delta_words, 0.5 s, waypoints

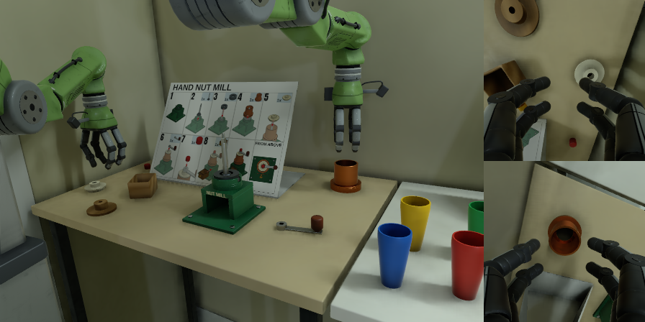R 241 240 876, 0 100 0, -19 0 -98, 59, tips 19 -38 146, 18 37 147, -18 37 147, -18 -38 146. L -387 275 952, 0 100 0, -90 0 44, 36, tips 18 26 147, 18 -26 147, -18 -26 147, -18 26 147. Base. Camera 1160, -2 30 95, 100 6 0

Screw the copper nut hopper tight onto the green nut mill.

R right 2 down 44 near 3 ccw 10 open 1t500500500i500500500m500500500r500500500 L left 28 down 14 away 13 ccw 31t500500500i500501500m500500500r500499500 B500500500
